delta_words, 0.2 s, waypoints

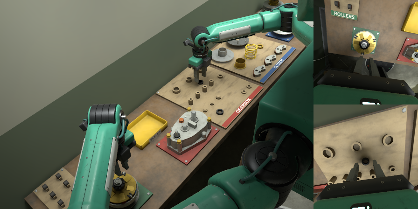R 116 844 1097, 0 100 0, 69 0 72, 43. L -176 705 513, 0 100 0, 66 0 75, 19. Base. Camera 880, -7 67 74, 99 10 0

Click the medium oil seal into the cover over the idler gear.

R left 1 down 13 near 1 L right 0 B500500500
